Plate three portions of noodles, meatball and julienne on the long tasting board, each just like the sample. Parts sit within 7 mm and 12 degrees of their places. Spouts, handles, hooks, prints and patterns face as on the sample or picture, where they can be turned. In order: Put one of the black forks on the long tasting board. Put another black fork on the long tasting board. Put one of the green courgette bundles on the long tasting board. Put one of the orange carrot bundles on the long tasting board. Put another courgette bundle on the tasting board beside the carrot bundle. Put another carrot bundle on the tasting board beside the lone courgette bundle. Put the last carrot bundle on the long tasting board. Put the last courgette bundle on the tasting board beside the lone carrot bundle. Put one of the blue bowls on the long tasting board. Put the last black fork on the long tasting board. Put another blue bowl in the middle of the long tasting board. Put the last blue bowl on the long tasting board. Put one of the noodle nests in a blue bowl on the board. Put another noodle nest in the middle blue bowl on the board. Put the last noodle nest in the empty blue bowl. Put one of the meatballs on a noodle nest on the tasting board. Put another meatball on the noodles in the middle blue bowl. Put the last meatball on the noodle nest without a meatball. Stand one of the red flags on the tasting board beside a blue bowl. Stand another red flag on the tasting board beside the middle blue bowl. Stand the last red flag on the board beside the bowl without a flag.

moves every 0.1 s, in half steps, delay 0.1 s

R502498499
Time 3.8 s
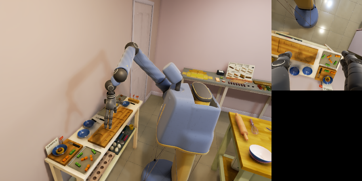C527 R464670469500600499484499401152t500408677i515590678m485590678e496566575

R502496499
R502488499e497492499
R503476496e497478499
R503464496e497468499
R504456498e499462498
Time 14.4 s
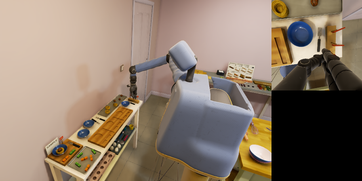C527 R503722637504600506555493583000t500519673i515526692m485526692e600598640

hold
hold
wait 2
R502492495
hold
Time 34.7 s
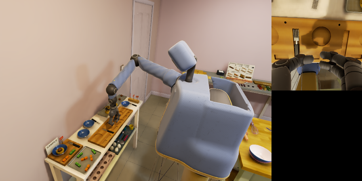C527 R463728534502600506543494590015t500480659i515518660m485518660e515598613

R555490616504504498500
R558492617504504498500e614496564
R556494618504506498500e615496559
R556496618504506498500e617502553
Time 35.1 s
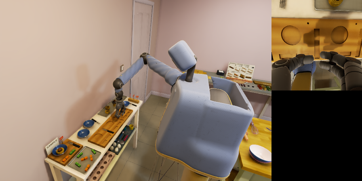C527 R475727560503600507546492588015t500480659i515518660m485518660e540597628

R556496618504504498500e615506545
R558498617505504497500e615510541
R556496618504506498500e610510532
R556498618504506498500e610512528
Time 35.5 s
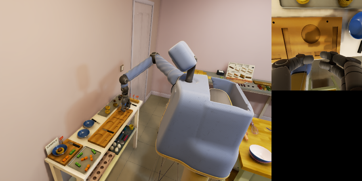C527 R487727586505600509549490586015t500480659i515518660m485518660e565598636

R556498618504504498500e610514523
R555500616504504498500e602518516
R554502614505504497500e593518514
R552502610506506499500e586520508
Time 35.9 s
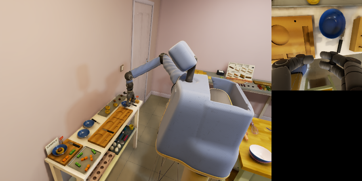C527 R499727611506599509552489585015t500480659i515518660m485518660e588601640

R546504595e573516504
R538508575e556518502
R522508545504502498500
R509512520
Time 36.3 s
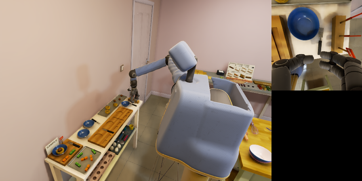C527 R509729631507599511554487583015t500480659i515518660m485518660e600604641

R502510504
R502504499
R501500497
R501500497
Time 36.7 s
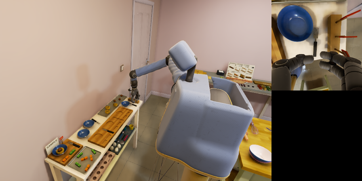C527 R509731633508599512555486583015t500480659i515518660m485518660e599605641

R501498497
hold
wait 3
R500496496
hold
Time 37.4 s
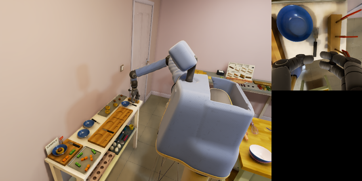C527 R509732633508599512555486583015t500480659i515518660m485518660e599605641

hold
hold
R501512497
R501528497
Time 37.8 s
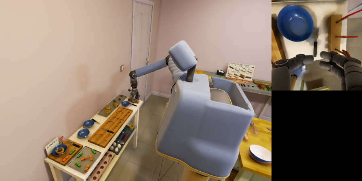C527 R509733632508599512555486583015t500480659i515518660m485518660e598605641

R502538499
R504540498
R503536496
R501528497
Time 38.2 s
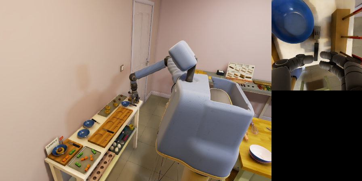C527 R509742632509599512555485583015t500480659i515518660m485518660e596608641

R501522497
R501518497
R503510496
hold
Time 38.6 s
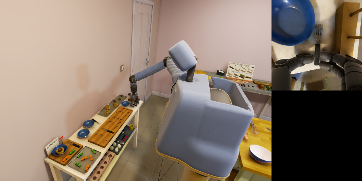C527 R509746632508599512555486583015t500481659i515518660m485518660e594609641

hold
Rt500504500i500496500m500496500
Rt500505500i500495500
Ri500495500m500496500
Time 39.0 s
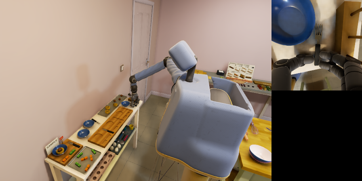C527 R509746632508599512555486583009t500483659i515515660m485515660e595609641

Rt500499500i500499500m500501500
Rt500501499i500499499m500499500
Rt500502498i500498498m500498499
hold
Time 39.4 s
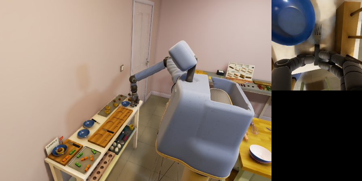C527 R509746632508599512555486583009t500483659i515515660m485515660e595609641

Rt500503498
hold
Ri500498500
Rm500498499
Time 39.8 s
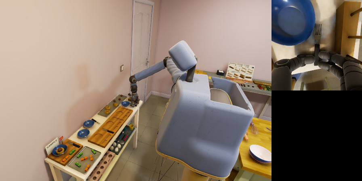C527 R509746632508599512555486583008t500484658i515515660m485515660e595609641

R501494497
R501478497
R500456496
R497424490i500498499m500498500
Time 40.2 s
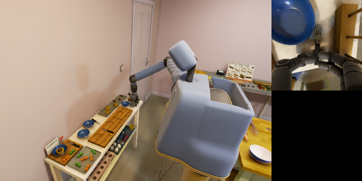C527 R509742632508599512555486583007t500485658i515514660m485514659e596608641

R492402477t500502499m500498499
R477410444500496500500i500497498
R463436413500494500500t500503499m500498499e451472497
R452466392499492498500i500497499e418474494
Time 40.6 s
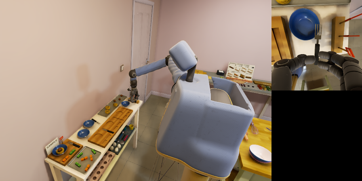C527 R504725622506599512553486584007t500485658i515514660m485514659e594603641

R448486381499492498500e402480491
R448498378499492498500e396486488
R448498378500492500500e390488481
R450498377500492500500e388490476
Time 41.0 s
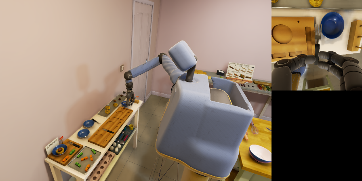C527 R493724597506599513548486587007t500485658i515514660m485514659e571599638

R450498377498492501500e389492471
R448496378497492499500e385494464
R448498378497492499500e384496457
R450506381498492501500e390504455
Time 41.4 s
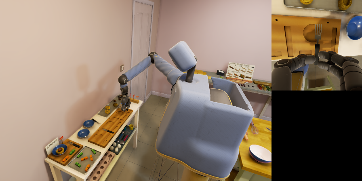C527 R481724571506599513542486589007t500485658i515514660m485514659e545596629

R454516393498494501500e398508453
R468538424500496500500e412500454
R484554457e443504469
R495546482498498501500e478516489
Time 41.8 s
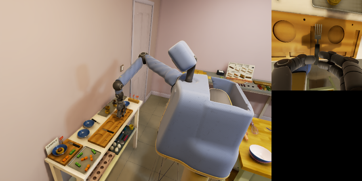C527 R474732555506599514539485591007t500485658i515514660m485514659e524596619

R502530495e499520503
R502514499
R502506499
R501502497
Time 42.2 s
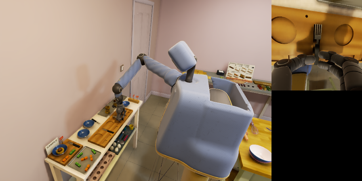C527 R474737554506599513539486591007t500485658i515514660m485514659e523599619

hold
hold
hold
hold
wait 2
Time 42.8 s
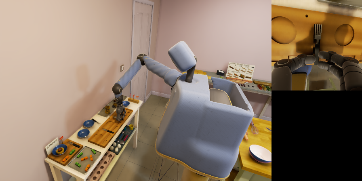C527 R473737554506599513539486591007t500485658i515514660m485514659e523599619

hold
R502498499
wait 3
R503506496
R504514495
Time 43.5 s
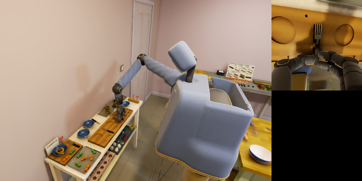C527 R474737554506599513539486591007t500485658i515514660m485514659e523600619

R504514495
R501510497t500502499
Rt500501500i500499500m500499500
R501500497t500499500i500501500m500501500
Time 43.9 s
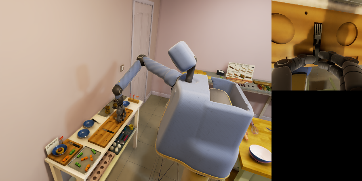C527 R474741554506599513539486591007t500485658i515514660m485514659e523602619

Rt500498500i500503500m500503500
Rt500496500i500504500m500504500
hold
hold
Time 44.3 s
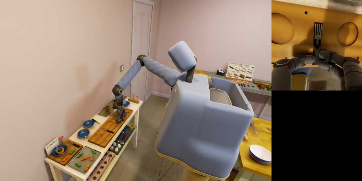C527 R474741554506599513539486591012t500482658i515516660m485517660e523602619

Rt500498500
hold
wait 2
R501478497
R498458488500502500500
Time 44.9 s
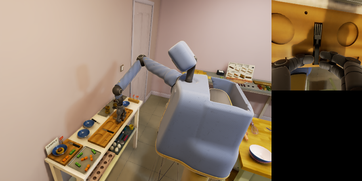C527 R474739554506599513539486591015t500480658i515518660m485518660e523601619

R483448455500506500500i500501500
R464452420498508501500e443476458
R449466391498510501500e416484436
R445478380498512501500e409496426
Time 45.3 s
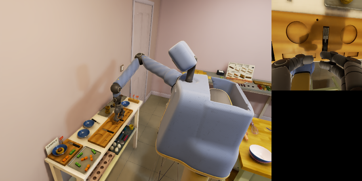C527 R467730540505599511544488589016t500480658i515518660m485518660e512596610

R445488375498514501500e408506422
R444492378496514502500e417512422
R446494377496512502500e420514418
R446496377496512502500e425518415
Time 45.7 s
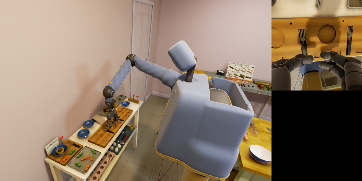C527 R455729514506599509552489584016t500480658i515518660m485518660e492597592

R443496376497512504500e429518413
R443500376497514504500e434522410
R443498376497514504500e438516406
R446502377496512502500e443514401
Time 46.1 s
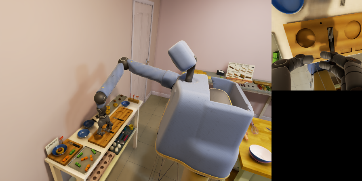C527 R442729487505600507561491579016t500480658i515518660m485518660e477600571

R447502379497512504500e446486390
R450506384497512504500e452488394
R455510399497510504500e463512413
R463516418497508504500e473528437
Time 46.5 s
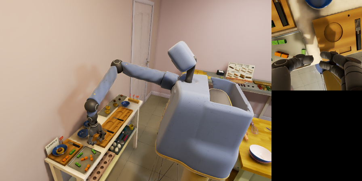C527 R431730463505600505567493574016t500480658i515518660m485518660e466599548

R477522449e484526461
R490522476497502504500
R498514492
R501508497
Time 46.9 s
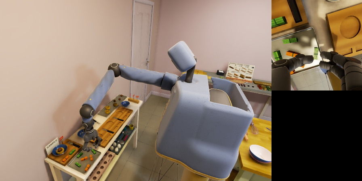C527 R427735456503600504569495572016t500480658i515518660m485518660e464604542

R502502499500500500500
R502500499
hold
hold
hold
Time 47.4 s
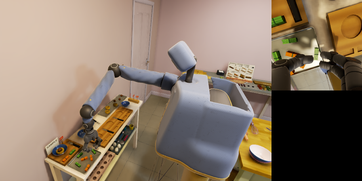C527 R427735456503600504569495572016t500480658i515518660m485518660e464604542

R503508496
R503520496500502500500
R503526496
R501524497
R501518497
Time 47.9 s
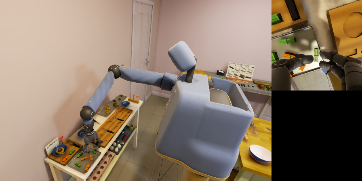C527 R427740456504600504570495571016t500480658i515518660m485518660e463608542

R503514496
hold
hold
Rt500504501i500495500m500496501
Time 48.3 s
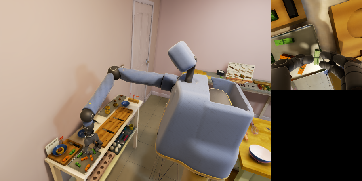C527 R428743456504600504570495571016t500480658i515518660m485518660e463609541

Rt500505501
Rt500505500i500495500m500495500
Rt500504500i500495500m500495500
Rt500500499i500499499m500499499
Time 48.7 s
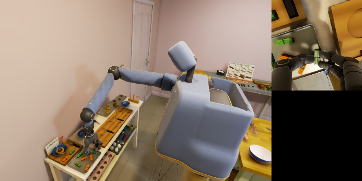C527 R428743456504600504570495571008t500484659i515514661m485514661e463609541

Rt500502498i500498498m500498498
R502500499t500503497i500497498m500497498
hold
Rt500504498
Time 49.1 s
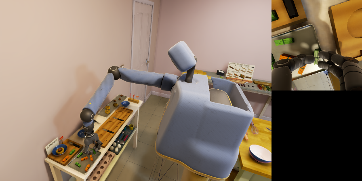C527 R428743456504600504570495571007t500484659i515514660m485514660e463609542

hold
hold
R502480499500502500500
R506462506500504500500
R520452537500510500500
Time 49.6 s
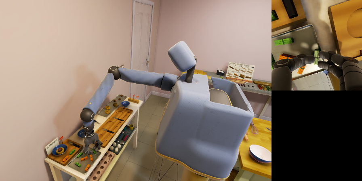C527 R428740456503600503570495571007t500484659i515514660m485514660e464607543

R536456572502518499500
R546464600502526499500e542478604
R554476610500530500500e551484609
R556484613500532500500
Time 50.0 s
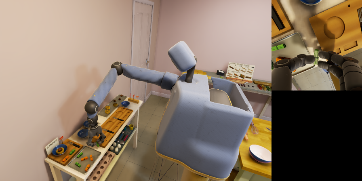C527 R436732473504600503580495560007t500484659i515514660m485514660e473602563

R556488613501532497500
R555490611501530497500
R557494610501530497500e575500607
R556496613502532499500e580498600
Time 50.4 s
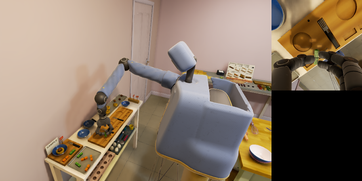C527 R448730497504600502592495540007t500484659i515514660m485514660e488601587

R556496613502532499500e587498599
R558498612502532499500e596504599
R555496611502530499500e599502592
R556500613501530497500e606506588
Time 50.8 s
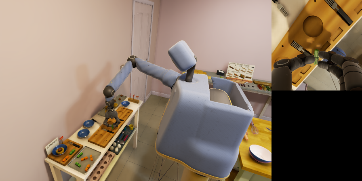C527 R460730522504600501598496517007t500484659i515514660m485514660e508601608

R553496612500532500500e611504581
R556498613502532499500e617504578
R558498612502530499500e619506570
R557500610502530499500e620504563
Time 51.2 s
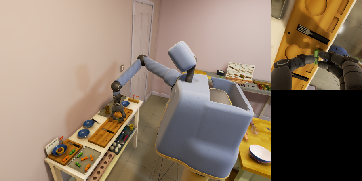C527 R472730547505600499600495494007t500484659i515514660m485514660e533602625

R555502611502530499500
R551500609502530499500
R551502604502530499500
R544506587502524499500e595512529
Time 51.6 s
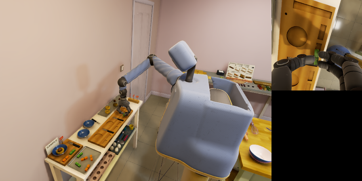C527 R483731571505600498596495472007t500484659i515514660m485514660e559604635

R535508565502518499500e572508520
R519512535502510499500e534508509
R507516512
R500514500
